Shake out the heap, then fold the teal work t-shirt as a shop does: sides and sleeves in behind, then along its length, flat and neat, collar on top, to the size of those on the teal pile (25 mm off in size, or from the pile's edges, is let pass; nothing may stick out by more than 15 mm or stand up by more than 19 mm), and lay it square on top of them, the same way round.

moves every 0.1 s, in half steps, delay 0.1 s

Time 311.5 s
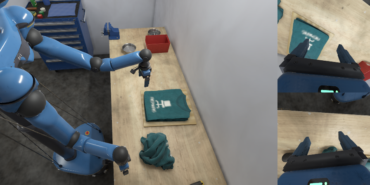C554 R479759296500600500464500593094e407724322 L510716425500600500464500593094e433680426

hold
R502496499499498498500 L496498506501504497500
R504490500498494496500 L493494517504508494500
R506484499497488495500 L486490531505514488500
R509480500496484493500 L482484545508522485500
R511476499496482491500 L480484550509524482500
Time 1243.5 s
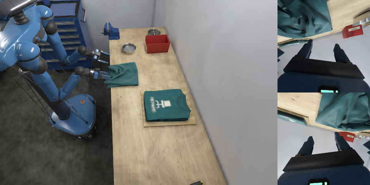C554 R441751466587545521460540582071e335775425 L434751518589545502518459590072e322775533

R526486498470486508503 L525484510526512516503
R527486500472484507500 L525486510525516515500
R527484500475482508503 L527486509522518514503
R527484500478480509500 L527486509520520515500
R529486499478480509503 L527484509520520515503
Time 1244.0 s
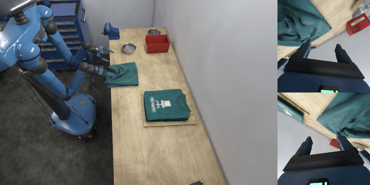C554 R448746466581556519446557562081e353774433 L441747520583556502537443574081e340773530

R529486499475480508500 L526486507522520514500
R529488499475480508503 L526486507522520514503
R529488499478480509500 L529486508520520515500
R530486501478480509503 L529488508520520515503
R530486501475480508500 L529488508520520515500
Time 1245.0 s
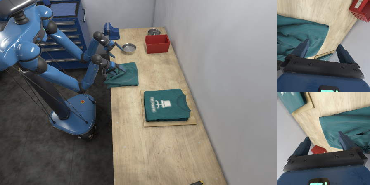C554 R465740466562576517422562507093e385761442 L457740525565576500574438526093e373760529

R508496498492494502500 L508496503506506504500
hold
L497498499
hold
R500500500502500499460 L500500500500500500460
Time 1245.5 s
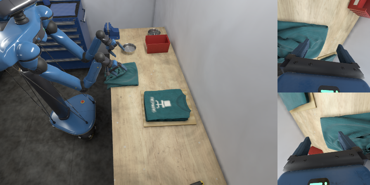C554 R467739466560579515421561498093e388759443 L459739526562579501577439519093e376758529

R500500500502500499460 L500500500500500500460
R500500500500500500460 L500500500500500500460
hold
R498498501500500500460 L498498501500500500460
R498498501500500500460 L498498501500500500460
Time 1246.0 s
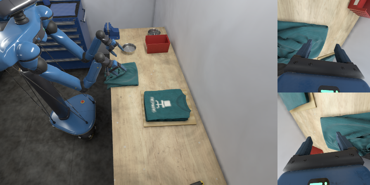C554 R467739466560578515421561499066e388759443 L459739526562579501577439519062e376758529

R500500500500500500460 L500498500500500500460
R500500500500500500460 L500500500500500500465
R500500500500500500468
hold
hold
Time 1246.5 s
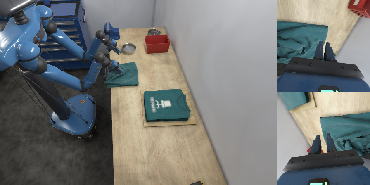C554 R467739466560578515421561499014e388759443 L459739526562579501577439519011e376758529

hold
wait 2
R484500499497500495503 L487500495502500495503
R468502498497500488509 L470502493505500488510
R451506500494500483500 L452506488510502484500
R440510500494500478515 L443510483513502480512
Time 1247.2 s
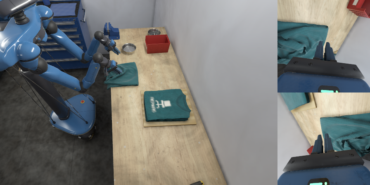C554 R464740466563576514423564498011e384761443 L457740525565576503575436517015e372760528

R436514500493500477500 L438514483512502479500
R437518499493500477507 L441516484511500477506
R442522499495500476500 L445520487511500477500
R445526498498500474506 L446526486508500476506
R446530499501500475500 L448532485504500476500
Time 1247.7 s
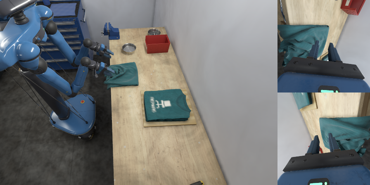C554 R447744466579561510439579494032e359772437 L441744521579561510560421509033e347772527

R446536499501500475506 L448536485503500474506
R448540499503500474500 L450540489503500474500
R453544499504500476504 L454542489503500474504
R458546500504500476500 L459546489504500476500
R462548501504500476500 L463550489504500476500
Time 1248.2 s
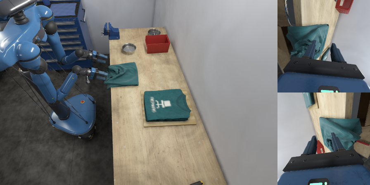C554 R433754466591541510460591495048e328774417 L427754517591540512539408506049e312774538

R465552501502498477500 L468552489502500477500
R470554501502498477504 L471552490503502479503
R476546501502500481500 L478546491503502483500
R483532502503500488500 L486534494500500487500
R492518502 L492518497
